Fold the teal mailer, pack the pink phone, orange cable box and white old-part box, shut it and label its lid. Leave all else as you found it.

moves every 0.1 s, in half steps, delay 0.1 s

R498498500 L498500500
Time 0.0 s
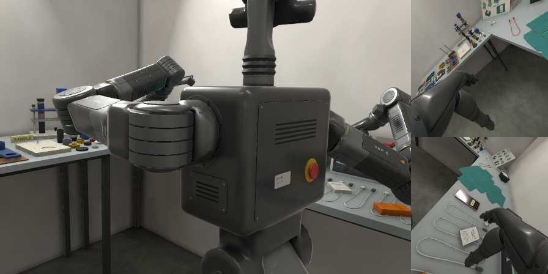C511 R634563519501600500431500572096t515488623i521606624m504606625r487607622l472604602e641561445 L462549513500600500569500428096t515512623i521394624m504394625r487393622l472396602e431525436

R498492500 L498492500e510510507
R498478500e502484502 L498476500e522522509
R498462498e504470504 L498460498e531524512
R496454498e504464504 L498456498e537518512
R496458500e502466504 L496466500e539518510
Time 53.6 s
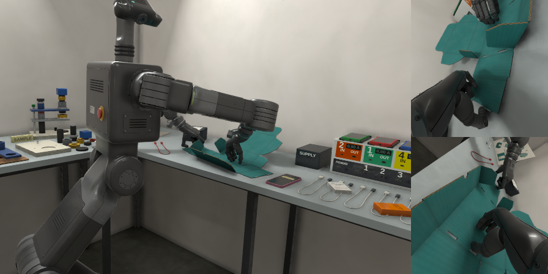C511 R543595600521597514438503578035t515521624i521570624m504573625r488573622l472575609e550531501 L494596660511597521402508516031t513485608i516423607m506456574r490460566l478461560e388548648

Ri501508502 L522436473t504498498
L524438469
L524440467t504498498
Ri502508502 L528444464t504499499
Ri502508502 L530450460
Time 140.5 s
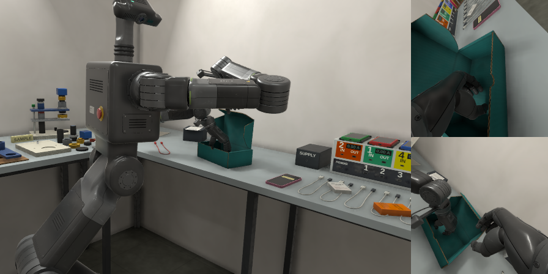C511 R533536586511596525539473588032t515523624i521570625m504570625r487570622l473572609e553513484 L524594618497599517406491533031t515477625i521432625m503430625r487430622l473428609e431554644

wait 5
R506500500
hold
hold
R506500502
hold
hold
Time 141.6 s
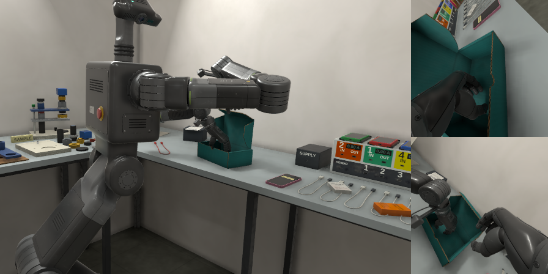C511 R533536586511596524540474588032t515523624i521570625m504570625r487570622l473572609e553513483 L524594618497599517406491533031t515477625i521432625m503430625r487430622l473428609e431554644

R531516484496484500500t500497500i500503500m500503500r500503500l500504500 L494510498
R558530465492468500500t500492500i500509500m500509500r500509500l500509500 L494480496i503471501
R573536450490462499500t500487500i500514500m500514500r500512500l500514500 L498438492i503475500
R569534448492462500500t500483500i500517500m500516500r500517500l500513500 L497402490i500501500
R563532449494462498500t500482500i500517500m500517500r500516500l500512498e488512437 L469398476i498521500
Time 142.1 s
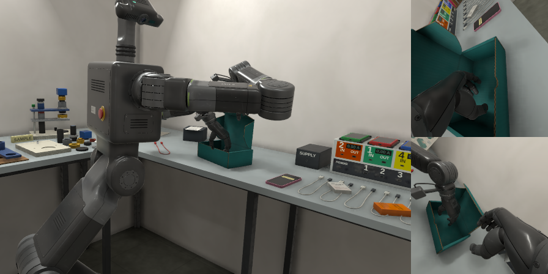C511 R544542578506598520520479596052t515514624i521581625m504581625r487580622l473584609e553516472 L524586618493598517406488533045t515477625i524404626m503430625r487430622l473428609e433552645

R559532453492460498500t500483500i500516500m500516500r500517500l500511496 L442418467500498500500i497523500
R559532455492460498500l500509496 L419442481496490496500i498517499
R563534455492460498500l499507497 L407460509495480490500
R563532455492462498500l499506497 L415468547493472486500
R561532455492462496500 L427466578491468485500e380470525
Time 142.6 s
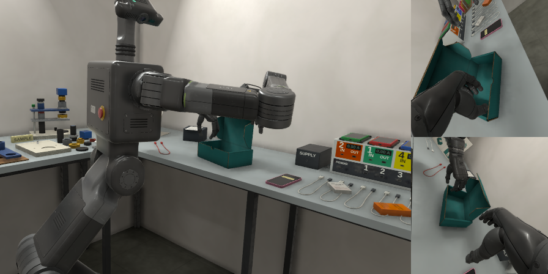C511 R561551566501599515486485598091t515494624i521600626m504599625r487600622l473596607e550520461 L507569615497599515403493524032t515477625i521430626m503430625r487430622l473428609e423545650

R561532455492460496500 L435466592489466485500
R563534453490460497500 L434466596489466483500
R561534453492460498500 L437466595491466481500
R557542455492460498500e508504537 L437466593491468483500
R552552461492462496500 L439466591491468483500
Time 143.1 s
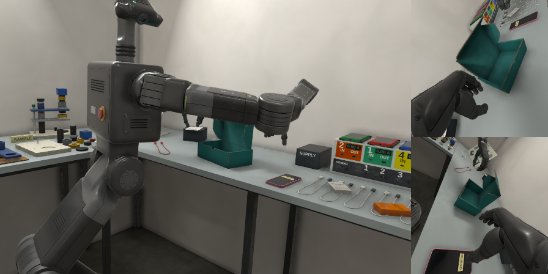C511 R577560554499600508453492588091t515494624i521600626m504599625r487600622l473596606e551525465 L491561639509599507401509494032t515477625i521430626m503430625r487430622l473428609e391536653

R544560468490462495500 L445468583493470486500
R531574476490462497500 L465480552497480490500
R521582485492464498500 L487492517
R510590493494476498500 L498500500500500500500
R504590496
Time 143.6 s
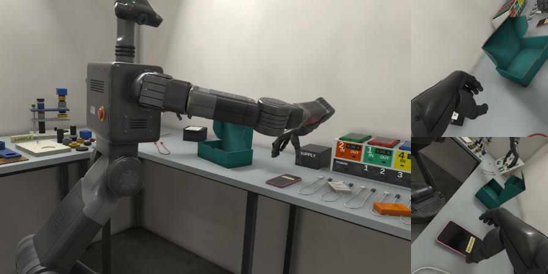C511 R586578547499600501427499568091t515494624i521600626m504599625r487600622l473596606e552528479 L482556653517598504404518477032t515477625i521430626m503430625r487430622l473428609e373523649

R500568498500498498500
R500542498e498512506
R498516500
hold
hold
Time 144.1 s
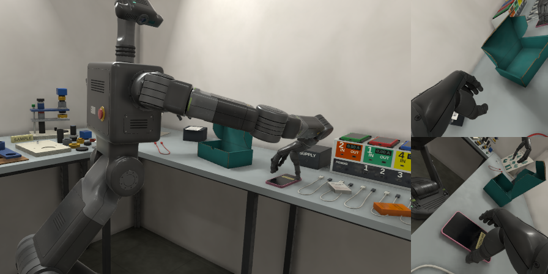C511 R586591547500600500425499566091t515494624i521600626m504599625r487600622l473596606e551534482 L482556653517599504404517477032t515477625i521430626m503430625r487430622l473428609e373523649

R500498498
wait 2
R498498498
hold
L496496496
L496494494
hold
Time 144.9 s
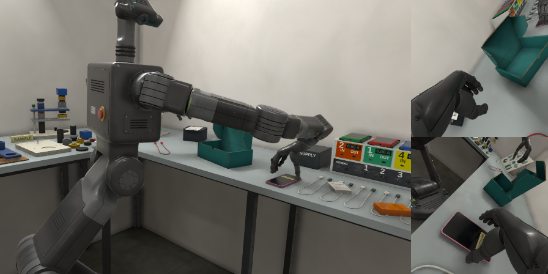C511 R586591547500600500425500566091t515494624i521600626m504599625r487600622l473596606e551534482 L482556653517599504404517477032t515477625i521430626m503430625r487430622l473428609e372523649

hold
hold
R492510494
R489520489498500500500 L498498498
R491524489
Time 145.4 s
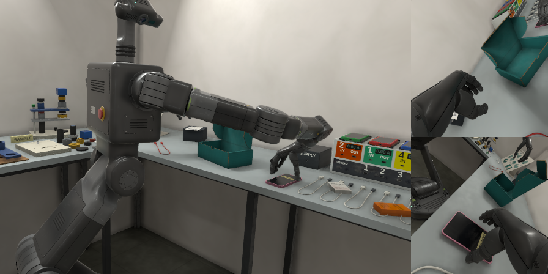C511 R585592547500600500425500566091t515494624i521600626m504599625r487600622l473596606e551535482 L481555652517599504404517477032t515477625i521430626m503430625r487430622l473428609e372523649

R496520496
R500512498
hold
R498502498
hold
hold
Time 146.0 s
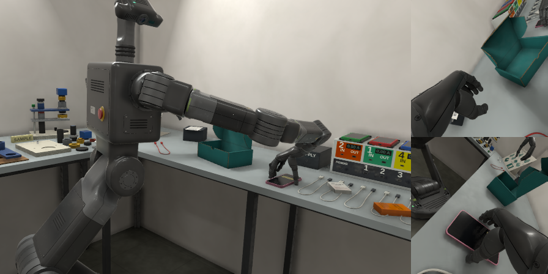C511 R584596546500600500425500566091t515494624i521600626m504599625r487600622l473596606e551537481 L481555652517599504404517477032t515477625i521430626m503430625r487430622l473428609e372523649

Rt500505500i500495500m500494500r500496499l499494502
Rt500511500i500489500m500488500r500490499l499489503
Rt500511500i500489500r500489500l499494502
Rt500510500i500490500m500487501r500488500l499498500
Rt500502500i501500500m500499500r500495500l499504499
Rt500510500i500496500m500499500
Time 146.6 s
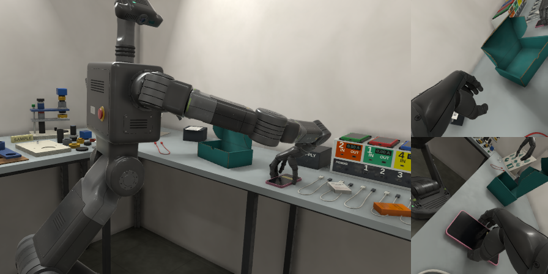C511 R584596546500600500425500566072t515503624i521589626m504590625r487588622l473584611e551537481 L481555652517599504404517477032t515477625i521430626m503430625r487430622l473428609e372523649

Rt501519500i500492500m500497500r500498500
Rt501522499i499490500m500496500
R500502498t501523499i500487500m500492500l500501499
Rr500497500l500499499
Ri500486500l500499499
Rl499501499
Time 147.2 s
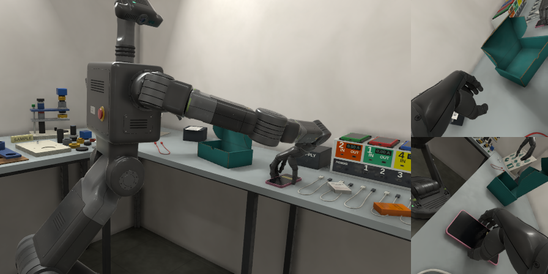C511 R584596546500600500425500566069t515505625i521589626m504589625r487587621l473584610e551537481 L481555652517599504404517477032t515477625i521430626m503430625r487430622l473428609e372523649

hold
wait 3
R500488498
R500468498
R500430498
R500402498500504498500
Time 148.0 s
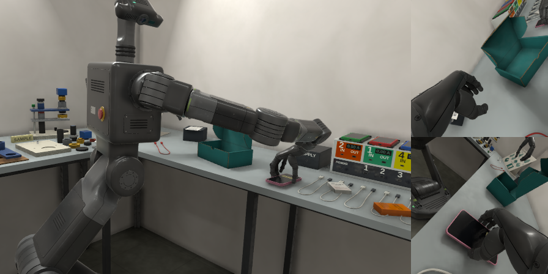C511 R584594546500600499425500566069t515505625i521589626m504588625r487586621l473582611e551536481 L481555652517599504404517477032t515477625i521430626m503430625r487430622l473428609e372523649

R496402498500518500500t500523498r501497500l499503498e506458468
R496420500500532500500e502468460
R492434504500538500500e498476456
R485440509502538500500e496478456
R471450518502538500500
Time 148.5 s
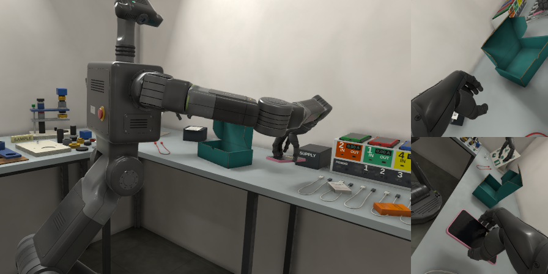C511 R584573546500600499439501579069t515505625i521589626m504589626r488585621l473582611e552527472 L481555652517599504404517477032t515477625i521430626m503430625r487430622l473428609e372522649

R460464528500540500500
R452480533500540500500
R450492535500540500500
R448498535502540502500
R448502537502540502500
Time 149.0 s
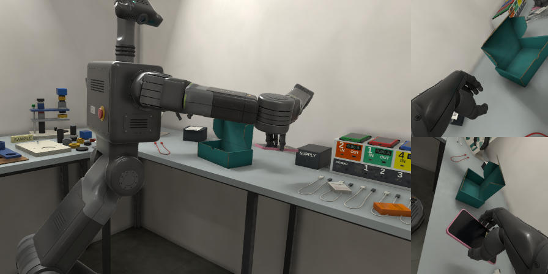C511 R574565554501600499471501596069t515505625i521589626m504589626r488585621l473582611e550524463 L481555652517599504404517477032t515477625i521430626m503430625r487430622l473428609e372522649

R448504537500538500500
R448502537500538500500e502490502
R448502535500540500500e504490508
R448502537500542500500e505492516
R450502537502540500500e507496526
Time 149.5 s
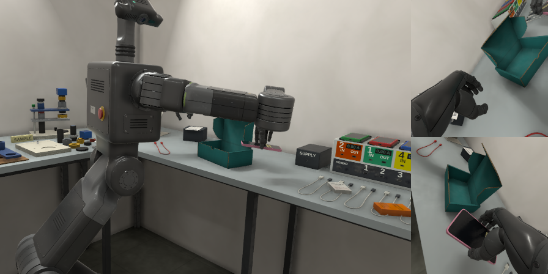C511 R561567563500600499506501600069t515505625i521589626m504589626r488584621l473582611e550523463 L481555652517599504404517477032t515477625i521430626m503430625r487430622l473428609e372522649

R450502537502540500500e508498539
R448504535500540502500e509502547
R448502537500540502500e509502557
R448502537500540500500
R450502537500540500500
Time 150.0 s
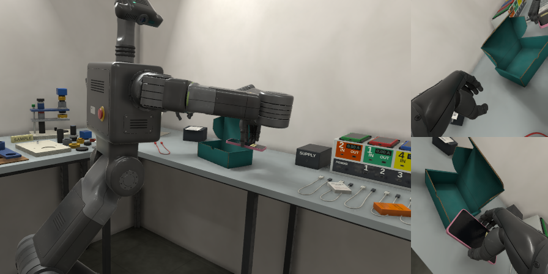C511 R547568573500600500540500592069t515505625i521589626m504589626r488584621l473582611e553523474 L481556652517599504404517477032t515477625i521430626m503430625r487430622l473428609e372523649

R450504535500540500500
R450504535500540500500
R448502535500540500500
R446504539500538500500
R437506549500526500500
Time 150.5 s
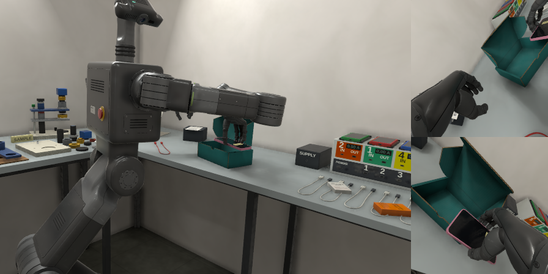C511 R534569584500600500570500571069t515505625i521589626m504589626r488584621l473582611e552525495 L481555652517599504404517477032t515477625i521430626m503430625r487430622l473428609e372522649

R428508562500514500500e468504606
R435510578e462502604
R453512587e457502596
R477510561t502522499m501492499r499498500l499503498
R492502528
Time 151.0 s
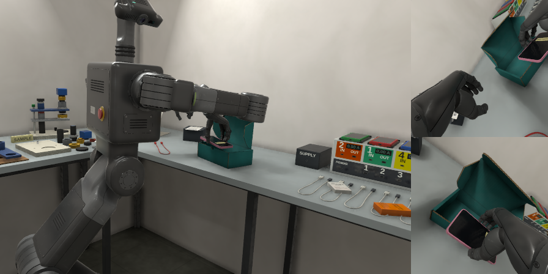C511 R519572602500600499579501562069t515505625i521589626m504589626r488584621l473582611e544527521 L481555652517599504404517477032t515477625i521430626m503430625r487430622l473428609e372523649

R502498504502500500500
hold
hold
hold
hold
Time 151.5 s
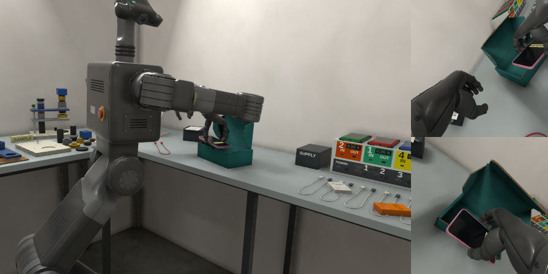C511 R518573606500600500579500562069t516505625i521589626m505589626r487583621l473582611e542527524 L481555652517599504404517477032t515477625i521430626m503430625r487430622l473428609e372523649

hold
hold
R498496494
R494494492
hold
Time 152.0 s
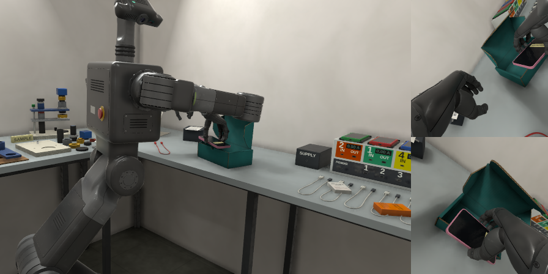C511 R518573606500600500579500562069t516505625i521589626m505589626r487583621l473582611e542527524 L481555652517599504404517477032t515477625i521430626m503430625r487430622l473428609e372523649

hold
hold
R537504524500496500500
R570518546500492500500
R566554542500494500500
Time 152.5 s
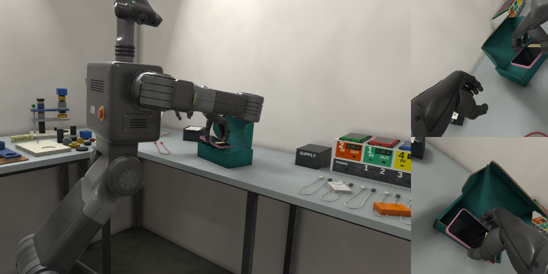C511 R522574608500600500578500563069t516505625i521589626m505589626r487583621l473582611e542527524 L481555652517598504404517477032t515477625i521430626m503430625r487430622l473428609e372523649

R541584524e490538503
R516586509e490538501
R504566500
R498546498t500523498i499486499m500493498r500500501l499503498
R500526498
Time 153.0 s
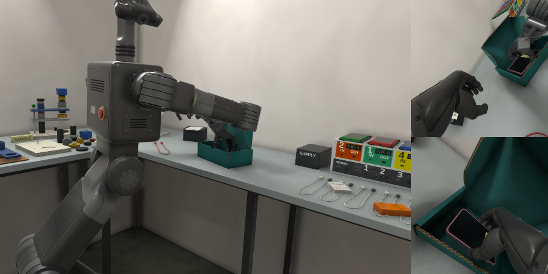C511 R529591613500600499576501565069t516505625i521589626m505589626r487583621l473582611e540535524 L481555652517599504404517477032t515477625i521430626m503430625r487430622l473428609e372523649

R500512498
hold
R500506496t501523498i500488500m500491500r500497499l499500498
hold
hold
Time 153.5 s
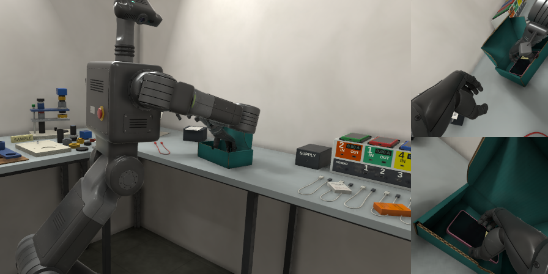C511 R529594614501600500576499565063t515508625i520585625m504587625r487582622l473582611e540537524 L481555652517598504404517477032t515477625i521430626m503430625r487430622l473428609e372523649

Rt501511500i500494500m500495500l500501500
Rt500499500i500500499m500500499r500502501l501500502
R502504496i500501500m500501500r500503501l501500502
R500496496t500499500i500502500m500502500r500503500
R500456496t500499500i500503500m500503500r500503500l500503499
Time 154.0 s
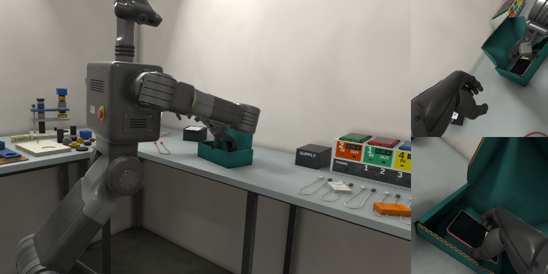C511 R529594614501600500576499565065t515506625i520586625m504587624r487583622l473583611e540537524 L481555652517599504404517477032t515477625i521430626m503430625r487430622l473428609e372523649

R496414494t500497500i500504500m500504500r500503500e512454501
R479394483t500492500i500509500m500508500r500512500l499510497e514442499
R460404466t500492500m500506501
R443432445r500509499
R440460426500498500500l499507497
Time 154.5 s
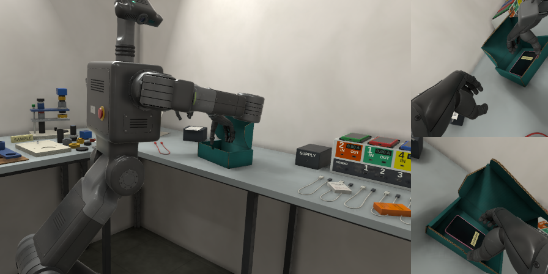C511 R525575611500600500576500565080t515500625i521594625m504595625r487593622l473588609e542527523 L481555652517599504404517477032t515477625i521430626m503430625r487430622l473428609e372522649

R477472413502492498500l499507497e529488444
R525472407504488496500e541484408
R561470407506484494500l499505498e543482382
R573472412506484494500e535486372
R577472416506484494500e524486367
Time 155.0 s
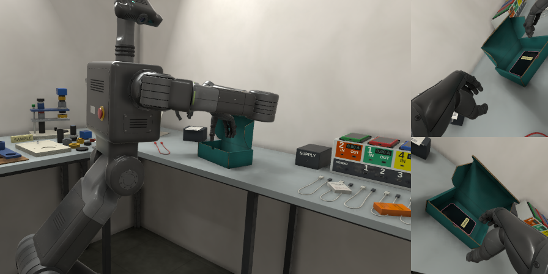C511 R526566587504600504570494571084t515497625i521596625m504596625r487597621l473594607e550524505 L481555652517599504404517477032t515477625i521430626m503430625r487430622l473428609e372523649

R575472418506484494500e512486362
R577470416506484494500e498486362
R577470416506486496500e486486365
R577472418506486496500e475486370
R575474420506486494500
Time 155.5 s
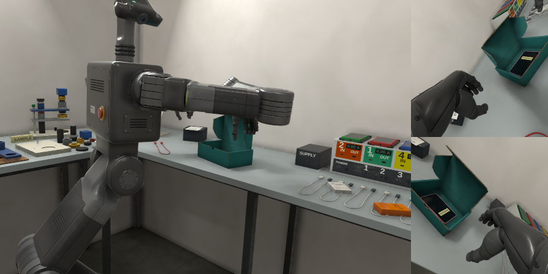C511 R546558566507599511559487580084t515497625i521596625m504596625r487597621l473595607e552520469 L481555652517598504404517477032t515477625i521430626m503430625r487430622l473428609e372522649

R555480441504488496500
R532488466502494498500
R517494483502496498500
R508496492
R504498496
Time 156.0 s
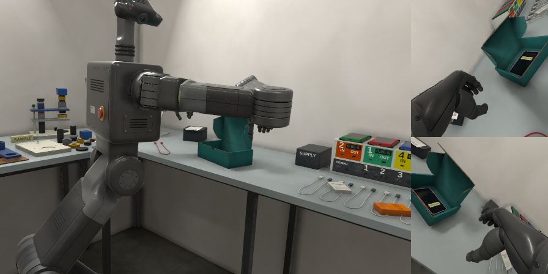C511 R556555555509598515552483584084t515497625i520596625m504596625r487597621l472595607e546518449 L481555652517599504404517477032t515477625i521430626m503430625r487430622l473428609e372522649

hold
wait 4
R500500502
hold
hold
hold
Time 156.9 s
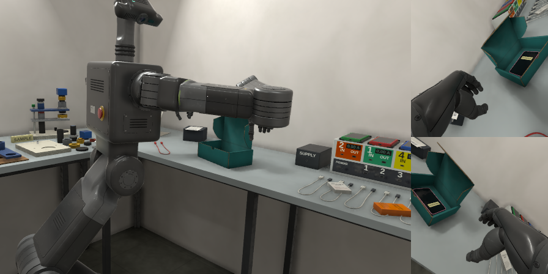C511 R557555555509598515552483584084t515497625i520596625m504596625r487597621l472595607e546518449 L481555652517598504404517477032t515477625i521430626m503430625r487430622l473428609e372522649

B500497503
B499487509
B498473519
B498460528
B498450535
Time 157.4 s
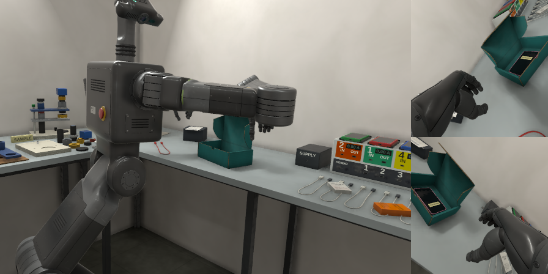C511 R558555556509599514550483585084t515497625i520596625m504596625r487597621l472595607e551518447 L480556650517599504405517474032t515477625i521430626m503430625r487430622l473428609e372522642

B497444539
B497443540
B498445539
B498451535
B498462528
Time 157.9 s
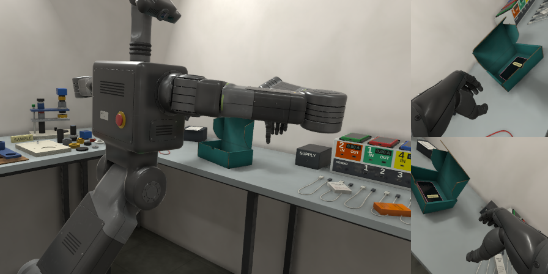C511 R570555546507598516537482591084t515497625i520596625m504596625r487597621l472595607e577518441 L479555629516598507410517461032t515477625i521430626m503430625r487430622l473428609e372522608

B499474519
B500488508
hold
hold
hold
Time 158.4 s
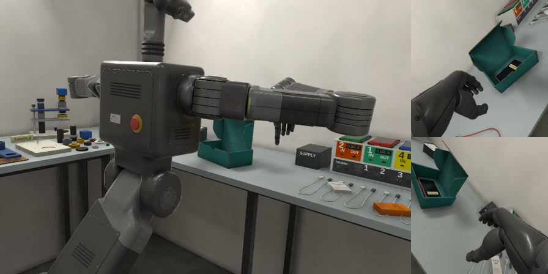C511 R575555545506598517532482593084t515497625i520596625m504596625r487597621l472595607e589518440 L480555621515599508412517456032t515477625i521430626m503430625r487430622l473428609e374522593

hold
hold
hold
hold
hold
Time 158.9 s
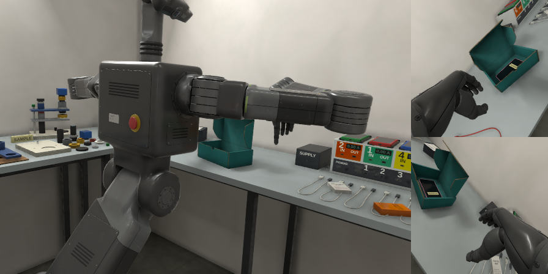C511 R575555545506598516532483593084t515497625i520596625m504596625r487597621l472595607e589518439 L479555622515599508412517456032t515477625i521430626m503430625r487430622l473428609e374522594

R536502472498496500500i501498500m500498500r500497500l500498501 L499500548500512500500
R571506442496492502500t500504500i501494500m500495500r500494500l500497501 L501498594500522500500
R592510425494490502500l500497501 L501498616500526500500
R590510427494488502500m500496500r500496500 L502498608500526500500
R590510427494490502500t500503500 L501498580500520500500
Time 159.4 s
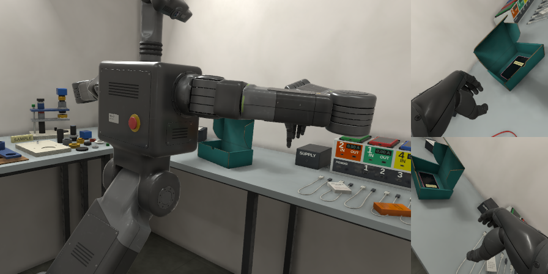C511 R586556535504599514527485595076t515500625i521591625m504592625r487592621l473592608e585518427 L479555637516599506407517467032t515477625i521430626m503430625r487430622l473428609e379527597

R590508429494490500500i500498500 L499498548502512500500
R588508427496490500500t500509501i499494501m500497500 L499498520502506500500
R586508427496488500500t500499500i499500500m499500500 L498498506
R588510427494488500500t500505500i500498500m500498500
R588508429494488500500t500497499i500503500m500501500l500499500
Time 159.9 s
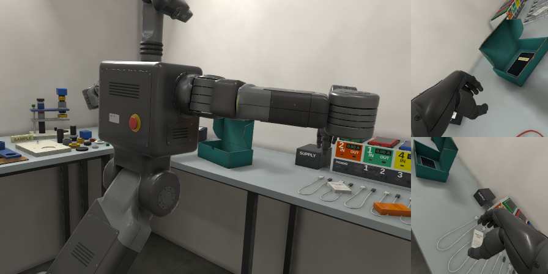C511 R610559516502600510518490598066t515507625i521586626m504589625r487590621l473592608e580517415 L480555649517598504404517477032t515477625i521430626m503430625r487430622l473428609e387532601

R588508429494490502500
R588510429494490500500l500501500
R586510431494488500500t500499500l500501500e509500517
R584514431492488500500e515498527
R582526433492490500500
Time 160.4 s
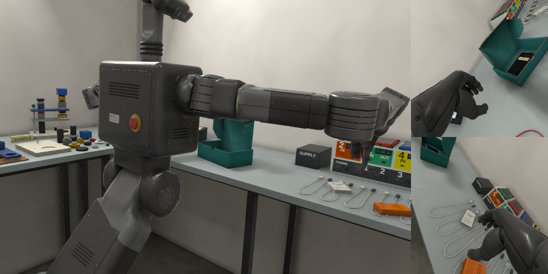C511 R633562497500600505509495599071t515504624i521589626m504590625r487590621l473592608e580518416 L480555649517599504404517477032t515477625i521430626m503430625r487430622l473428609e387532601

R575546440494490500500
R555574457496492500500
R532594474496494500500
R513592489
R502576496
